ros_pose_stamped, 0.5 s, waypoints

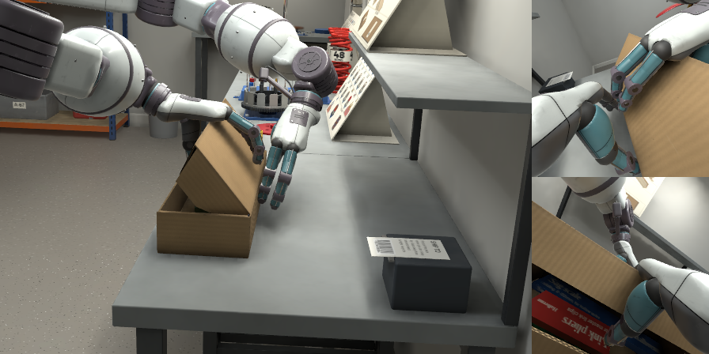R 726 -1 843, 39 -1 -92, 92 -2 39, 103, tips 21 -3 154, 30 121 154, 6 121 154. L 810 7 801, -29 0 -96, -3 100 1, 115, tips 25 11 151, 31 -118 156, 6 -130 154. Base. Camera 849 -1324 1221, -3 96 -29, 100 5 4
right_pose: {position: {x: 0.7259, y: -0.0015, z: 0.8426}, orientation: {x: 0.700, y: 0.686, z: 0.139, w: 0.141}}
right_gripper: {position: 0.1033}
right_thumb: {thumb_x: 0.0213, thumb_y: -0.0029, thumb_z: 0.1538}
right_index: {index_x: 0.0298, index_y: 0.1211, index_z: 0.1543}
right_middle: {middle_x: 0.0057, middle_y: 0.1205, middle_z: 0.1543}
left_pose: {position: {x: 0.8103, y: 0.0074, z: 0.8006}, orientation: {x: 0.016, y: -0.989, z: -0.004, w: 0.146}}
left_gripper: {position: 0.1151}
left_thumb: {thumb_x: 0.0253, thumb_y: 0.0112, thumb_z: 0.1511}
left_index: {index_x: 0.0314, index_y: -0.1183, index_z: 0.1564}
left_middle: {middle_x: 0.0058, middle_y: -0.1303, middle_z: 0.1541}
base: {forward: 0.0000, left: 0.0000, turn_left: 0.000}

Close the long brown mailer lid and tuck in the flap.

right_pose: {position: {x: 0.7028, y: -0.0013, z: 0.8597}, orientation: {x: 0.698, y: 0.685, z: 0.146, w: 0.151}}
right_gripper: {position: 0.1051}
right_thumb: {thumb_x: 0.0220, thumb_y: -0.0048, thumb_z: 0.1535}
right_index: {index_x: 0.0298, index_y: 0.1211, index_z: 0.1544}
right_middle: {middle_x: 0.0057, middle_y: 0.1201, middle_z: 0.1542}
left_pose: {position: {x: 0.8092, y: 0.0074, z: 0.8002}, orientation: {x: 0.019, y: -0.989, z: -0.005, w: 0.147}}
left_gripper: {position: 0.1135}
left_thumb: {thumb_x: 0.0269, thumb_y: 0.0095, thumb_z: 0.1516}
left_index: {index_x: 0.0293, index_y: -0.1191, index_z: 0.1554}
base: {forward: 0.0000, left: -0.0001, turn_left: 0.000}
